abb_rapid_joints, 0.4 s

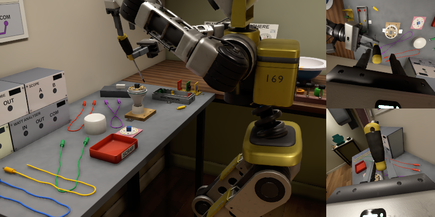R joints 84 76 -87 115 -31 25 -58, 472 -159 223, 45 86 -23, 87 -49 -12, 29. L joints 118 -11 -87 39 -60 100 -141, 467 -107 329, -5 -23 -97, 30 92 -23, 54. Torso joints 339. Base. Camera -73 1011 496, 31 -88 -36, -94 -33 -1
T_ROB_R: MoveAbsJ [83.7,75.6,-86.9,115.2,-30.9,25.0,-58.1], vmax, fine, tool0;
T_ROB_R: g_MoveTo 28.7;
T_ROB_L: MoveAbsJ [118.1,-10.5,-86.9,39.5,-59.7,100.3,-141.0], vmax, fine, tool0;
T_ROB_L: g_MoveTo 54.0;
Set_torso [338.9];
Set_base [0.0,0.0,0.0];

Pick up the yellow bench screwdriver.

T_ROB_R: MoveAbsJ [71.1,71.7,-78.8,109.9,-10.7,34.1,-90.6], vmax, fine, tool0;
T_ROB_R: g_MoveTo 18.7;
T_ROB_L: MoveAbsJ [118.2,-10.7,-86.8,39.1,-59.7,100.4,-141.1], vmax, fine, tool0;
Set_torso [337.7];
Set_base [-0.1,0.0,0.0];
